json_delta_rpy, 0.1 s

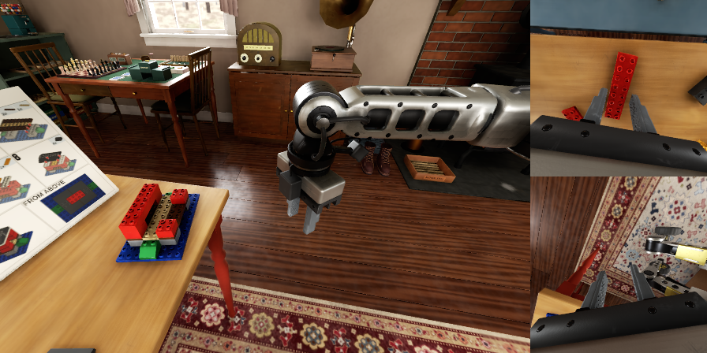R 370 -165 89, 0 0 -100, -97 -25 0, 38. L 91 781 50, 0 0 -100, 80 -60 0, 38. Base. Camera 123 -24 403, 76 -22 -62, -28 -96 0

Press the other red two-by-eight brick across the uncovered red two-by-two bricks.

{"left": {"position": {"x": -0.3, "y": 0.1, "z": -2.7}}}
